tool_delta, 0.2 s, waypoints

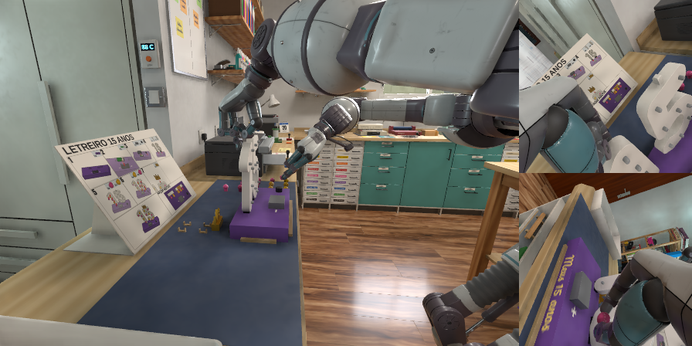R 89 219 774, -63 76 13, -36 -15 -92, 5, tips 21 39 153, 24 75 155, 9 55 79. L -54 105 657, -1 100 0, 85 1 -53, 0, tips 30 -55 100, 26 -60 154, 8 -55 93. Base. Camera 354, 0 27 96, 100 0 0

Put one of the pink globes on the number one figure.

R530605532487451474495t501512497i502488496m500499500 L500500500500500501500t501500500i500502499m500500500 B500501500
